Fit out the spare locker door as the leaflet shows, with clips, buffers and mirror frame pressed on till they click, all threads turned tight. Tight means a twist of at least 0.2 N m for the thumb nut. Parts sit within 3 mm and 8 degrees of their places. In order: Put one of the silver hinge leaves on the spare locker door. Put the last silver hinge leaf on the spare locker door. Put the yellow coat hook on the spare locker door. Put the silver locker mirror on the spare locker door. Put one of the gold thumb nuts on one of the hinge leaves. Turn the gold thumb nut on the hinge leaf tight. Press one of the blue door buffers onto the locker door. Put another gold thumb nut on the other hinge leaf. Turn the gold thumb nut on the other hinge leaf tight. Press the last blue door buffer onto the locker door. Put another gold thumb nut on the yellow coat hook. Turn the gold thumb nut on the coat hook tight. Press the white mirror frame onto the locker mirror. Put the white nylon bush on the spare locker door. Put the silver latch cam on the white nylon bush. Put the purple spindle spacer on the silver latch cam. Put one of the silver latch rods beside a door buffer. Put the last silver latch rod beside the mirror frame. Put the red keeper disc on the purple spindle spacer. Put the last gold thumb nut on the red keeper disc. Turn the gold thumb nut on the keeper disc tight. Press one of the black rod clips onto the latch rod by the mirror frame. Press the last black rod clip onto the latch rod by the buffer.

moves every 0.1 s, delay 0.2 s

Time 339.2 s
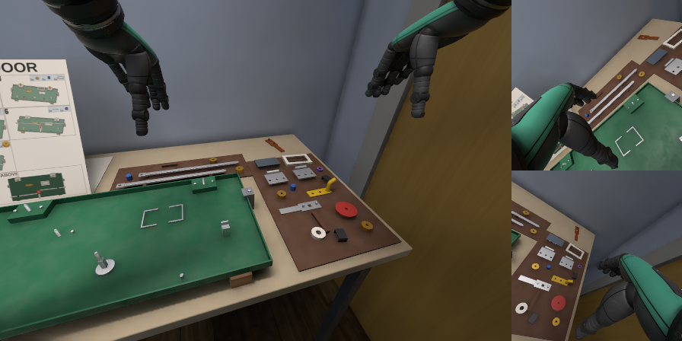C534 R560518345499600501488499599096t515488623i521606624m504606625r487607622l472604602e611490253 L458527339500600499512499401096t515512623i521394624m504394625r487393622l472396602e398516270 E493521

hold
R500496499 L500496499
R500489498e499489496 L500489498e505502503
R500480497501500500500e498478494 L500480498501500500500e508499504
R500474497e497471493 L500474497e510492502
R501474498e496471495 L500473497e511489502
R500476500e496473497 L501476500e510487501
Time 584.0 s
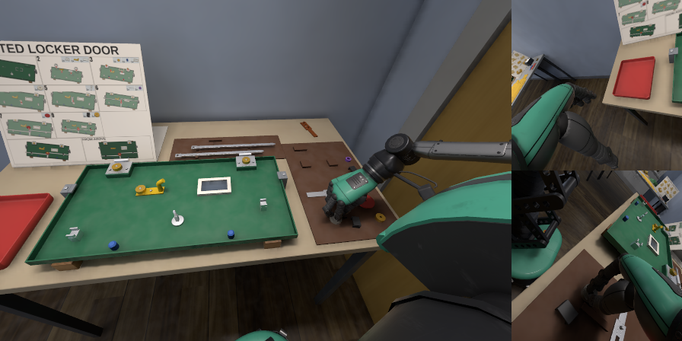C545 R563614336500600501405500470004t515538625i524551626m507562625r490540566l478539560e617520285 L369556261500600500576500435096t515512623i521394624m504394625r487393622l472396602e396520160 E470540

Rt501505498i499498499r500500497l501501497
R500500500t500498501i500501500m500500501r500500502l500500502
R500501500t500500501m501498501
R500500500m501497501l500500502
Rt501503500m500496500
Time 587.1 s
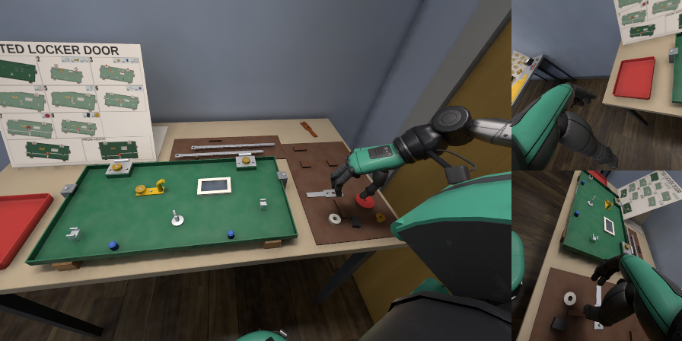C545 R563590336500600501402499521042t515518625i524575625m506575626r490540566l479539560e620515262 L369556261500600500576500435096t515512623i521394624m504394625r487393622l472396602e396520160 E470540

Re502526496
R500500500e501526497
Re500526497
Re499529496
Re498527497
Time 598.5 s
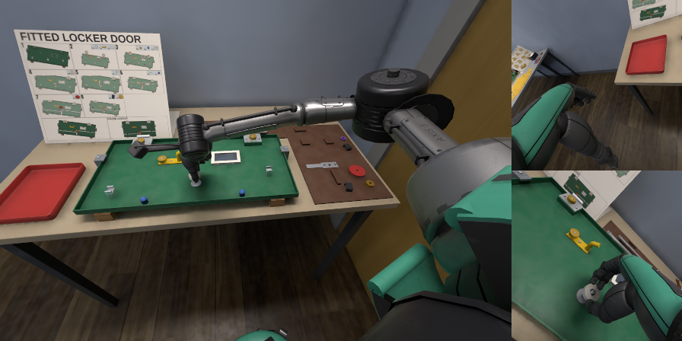C545 R462601356499600501470499595024t515527624i524567625m506565625r490542556l478541551e554534333 L369556261500600500576500435096t515512623i521394624m504394625r487393622l472396602e396520160 E470540

hold
hold
R500500500
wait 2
R500502500
R500505500
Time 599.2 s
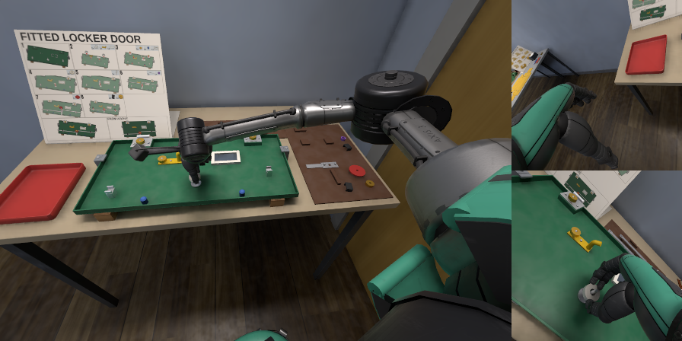C545 R462602357499600501470499595024t515527624i524567625m506565625r490542556l478541551e554535333 L369556261500600500576500435096t515512623i521394624m504394625r487393622l472396602e396520160 E470540

R501507500
R501507500
R500506500
R500506499
hold
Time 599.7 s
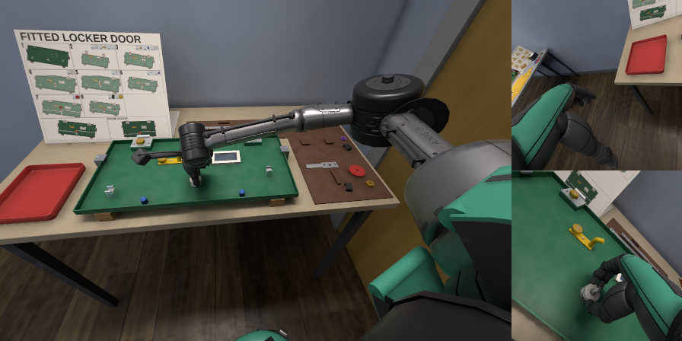C545 R462605357499600501470499595024t515527624i524567625m506565625r490542556l478541551e554536333 L369556261500600500576500435096t515512623i521394624m504394625r487393622l472396602e396520160 E470540

R500501500
hold
hold
Rt500506499m500497499r500501500
R500498500t500502500i500499500m500499500
Rt500499500i500501500m500501500r500499500
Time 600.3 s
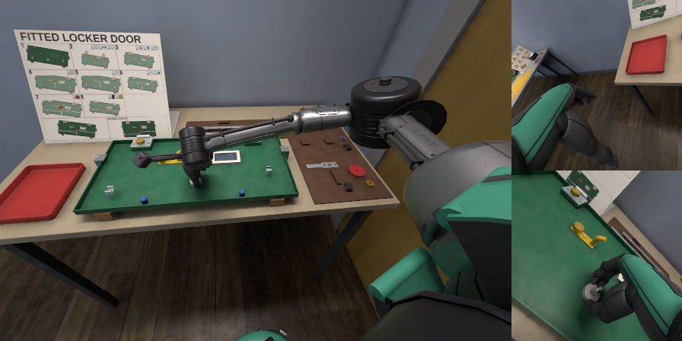C545 R462607356499600501470499595024t515527624i524567625m506565625r490542556l478541551e554537333 L369556261500600500576500435096t515512623i521394624m504394625r487393622l472396602e396520160 E470540

R500497500t500499500i500502500r500499500
R501494500t500499500i500502500m500502500
R501489500t500498500i500503500m500503500e501492500
R500482500t500497500i500504500m500506500r500500501l500499501
R500475500t500497500i500502500r500498503l501498503
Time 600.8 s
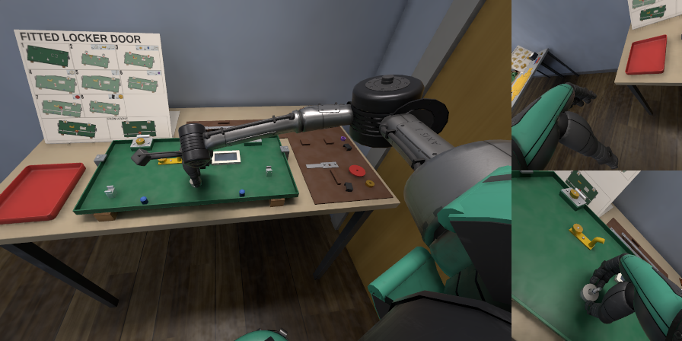C545 R462605356499600501470499595028t515525624i524569625m507567626r490542556l478541551e554536333 L369556261500600500576500435096t515512623i521394624m504394625r487393622l472396602e396520160 E470540

R500472500i500501500r500499506l501498505
R500472500
R500482500r500500503
R500493500r500500502l500500502
Rr500500502
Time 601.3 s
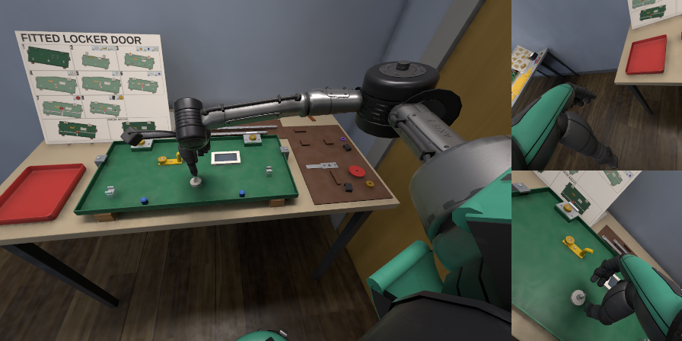C545 R462592357499600501470499595035t515522624i524572625m507573626r490541562l479539556e555531333 L369556261500600500576500435096t515512623i521394624m504394625r487393622l472396602e396520160 E470540

Rr500500502l500500502
Rr500500502
Rt500496501i499505501m499496498
Rt500486502i497516502m498483487
Rt500475500i494525500m499473469
Rt501473498i493526497m501477461l501500501
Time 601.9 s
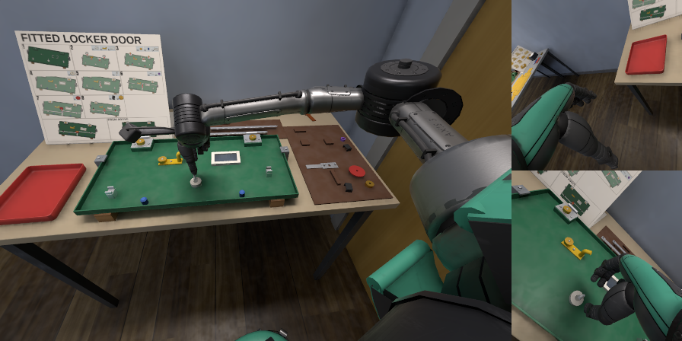C545 R462591357499600501470499595038t514519625i523576626m506569624r490540565l478539559e556531333 L369556261500600500576500435096t515512623i521394624m504394625r487393622l472396602e396520160 E470540

Rt501480497m501490468r500500501
hold
Ri499502499m500499494
Rm500500496
R502500500500501500500t500502501i499493502
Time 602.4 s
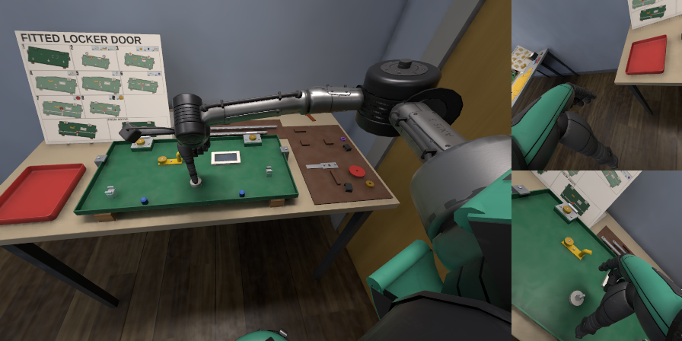C545 R462591357499600501470499595071t515488623i516605624m506543578r490540566l479539560e556531333 L369556261500600500576500435096t515512623i521394624m504394625r487393622l472396602e396520160 E470540

R512500503500505500500t500508502i500487502
R523499507500509500500t500512501i500484497e515497498
R534499511500513500500t500513501i500489495e521496497
R541499512500517500500t500509500i500494492e526498495
R544500513500518500500i500496492e526500494
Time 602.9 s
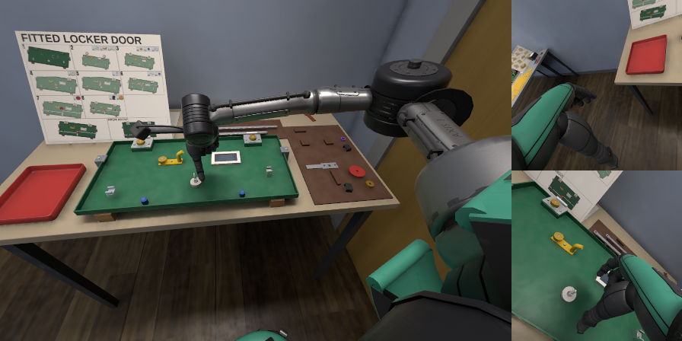C545 R469591359499600501479499598054t515497625i515588623m506543575r490540566l479539560e559530332 L369557261500600500576500435096t515512623i521394624m504394625r487393622l472396602e396520160 E470540

R543498514500518500500t500501497i500496493
R543500513500518500500t500505492i500497495
R543499513500518500500
R543500513500518499500t499503493
R544499513500518499500t500504492e520498491
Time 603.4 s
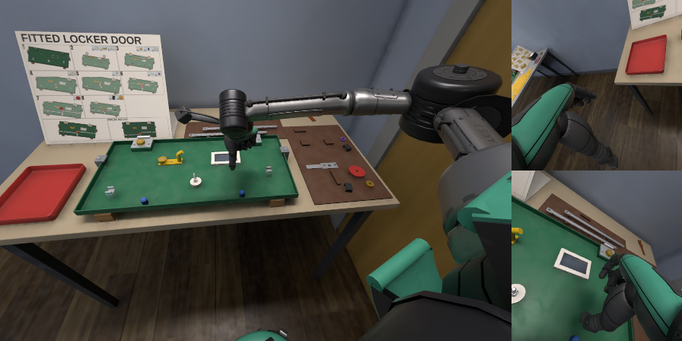C545 R492591366498600502512499599039t516508620i515581612m506543575r490540566l479539560e573530329 L369557261500600500576500435096t515512623i521394624m504394625r487393622l472396602e396520160 E470540

R544499513500518499500t500502500i500497499m500500499r500500499l500500499
R543499513500517500500t500499500i500501500r499500500l499500500
R543499514500517500500t500500498i500501500r499500500l500500501
R543499514500518500500t500501495r500500501l500500501
R543500513499518499500m500500501r501500500
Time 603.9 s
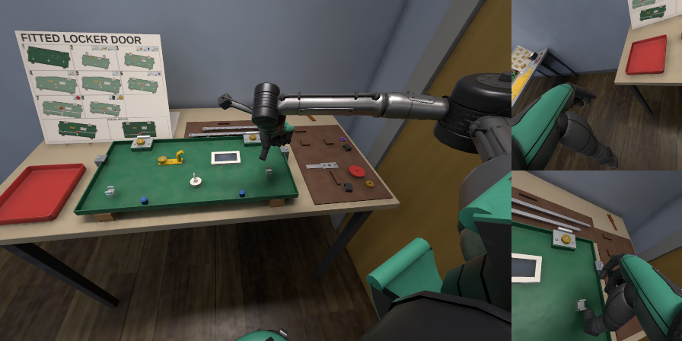C545 R516591373499600502544499590036t515511615i515580612m506543574r490540566l478539559e585530323 L369556261500600500576500435096t515512623i521394624m504394625r487393622l472396602e396520160 E470540

R543500513499518499500t500501499
R543499513500518500500
R543499513500518500500e512496491
R544499513500518499500
R543499514500518499500
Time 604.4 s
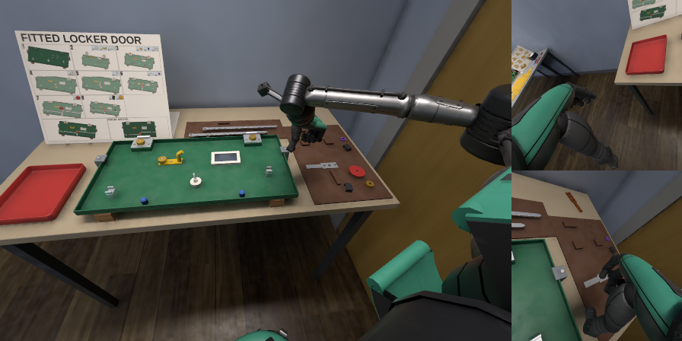C545 R539591381499600501571500570034t515513611i515581612m506543575r490540566l478539560e594531318 L369556261500600500576500435096t515512623i521394624m504394625r487393622l472396602e396520160 E470540

R543500513500518500500
R542501513500517500500
R540509512500517499500
R535518511500518499500
R523530507500518500500
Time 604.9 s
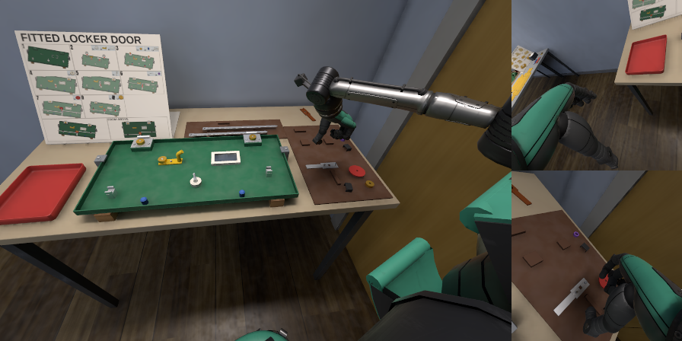C545 R563591388499600501590500543034t515513611i515581612m506543575r490540566l479539560e598531314 L369556261500600500576500435096t515512623i521394624m504394625r487393622l472396602e396520160 E470540

R511536503500516500500
R503533501500512500500
R500524500500508499500
R500513500
R500504500501501500500
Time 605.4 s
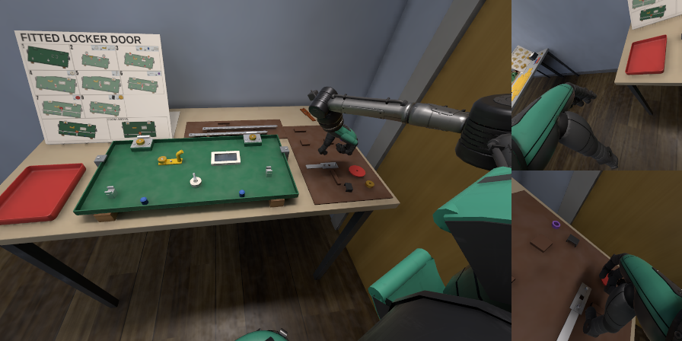C545 R571607391499600500599501516034t515513611i515581612m506543575r490540566l479539560e593534318 L369556261500600500576500435096t515512623i521394624m504394625r487393622l472396602e396520160 E470540

hold
hold
R500505499
R500511499e498499501
R500512499
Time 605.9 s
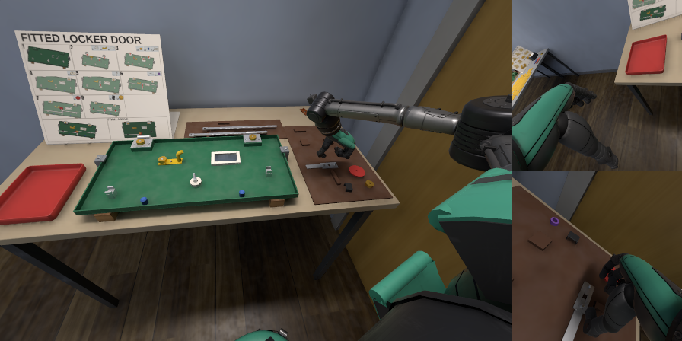C545 R571610391500600501599500513034t515513611i515581612m506543575r490540566l479539560e592536319 L369556261500600500576500435096t515512623i521394624m504394625r487393622l472396602e396520160 E470540

R500509500
hold
R500501500
hold
hold
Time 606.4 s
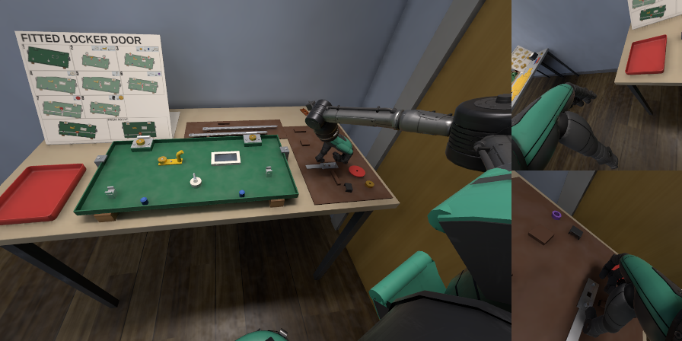C545 R571615390500600501599500513034t515513611i515581612m506543575r490540566l479539560e590536320 L369556261500600500576500435096t515512623i521394624m504394625r487393622l472396602e396520160 E470540

R500504499
R500508499
R500508499
R500505500
R500503500
R500503500
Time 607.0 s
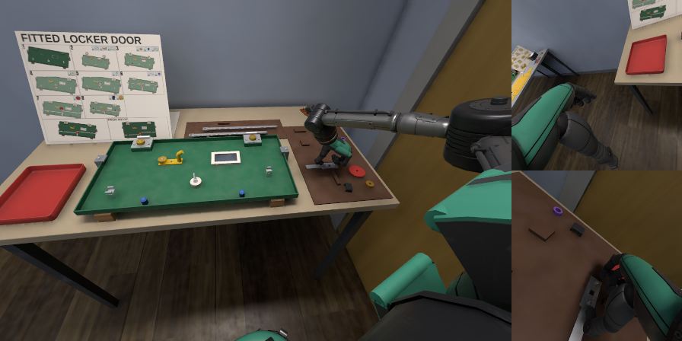C545 R571617390500600501599500514034t515513611i515581612m506543575r490540566l479539560e590537320 L369556261500600500576500435096t515512623i521394624m504394625r487393622l472396602e396520160 E470540

hold
hold
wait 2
R500501500
R500502500
R500502500
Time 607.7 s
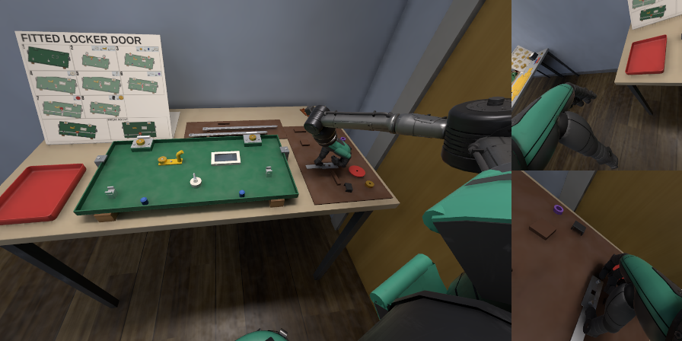C545 R571619390500600501599500514034t515513611i515581612m506543575r490540566l479539560e590537320 L369556261500600500576500435096t515512623i521394624m504394625r487393622l472396602e396520160 E470540

hold
R500501499499500500500
hold
R500501500t499499500
hold
Rt501504496i501495496
Rt501505496
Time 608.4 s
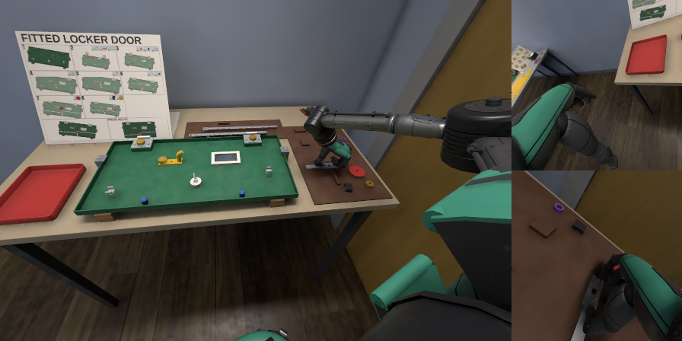C545 R571619390500600500599500513034t515513610i515581612m506543575r490540566l479539560e589538321 L369556261500600500576500435096t515512623i521394624m504394625r487393622l472396602e396520160 E470540

hold
Rt500504499i500497499
Rt500505500i500495500
Ri500499500
R500501500t500501499i500498499m500500499l500500499
Rt501503499i501496498m500500497r500500498l501500498
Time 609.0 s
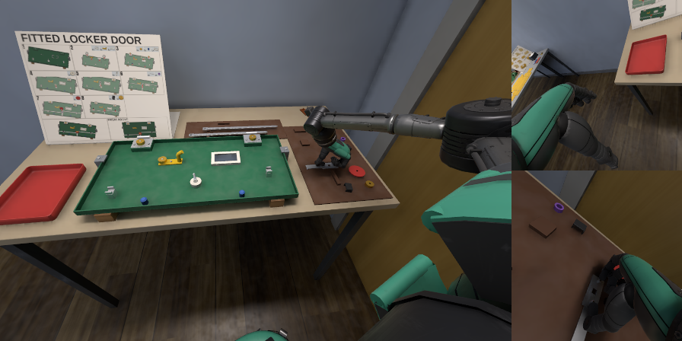C545 R571619390500600500599500513025t516519607i516575608m506543575r490540566l479539560e589538321 L369556261500600500576500435096t515512623i521394624m504394625r487393622l472396602e396520160 E470540

R500502500r500500497l501500497
R500502500m500500497
Rm500500497r500500497l500500498
Rl500501498
Rm500501498r499501498
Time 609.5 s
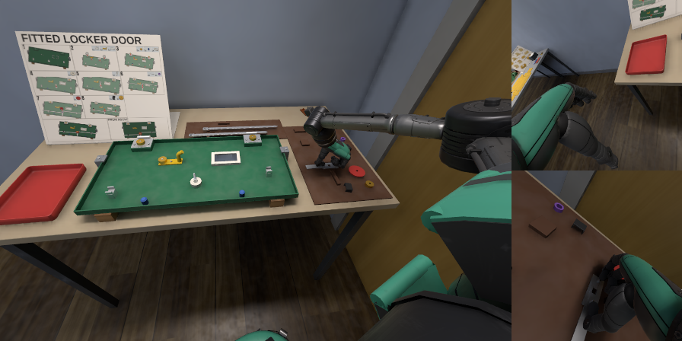C545 R571619390500600500599500513025t516519606i517575607m506543571r491540563l479539557e589538321 L369556261500600500576500435096t515512623i521394624m504394625r487393622l472396602e396520160 E470540

hold
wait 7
R500499500
R500497500
R500494501
R500490501t500504499i500496500m500500499r500501499l500500499
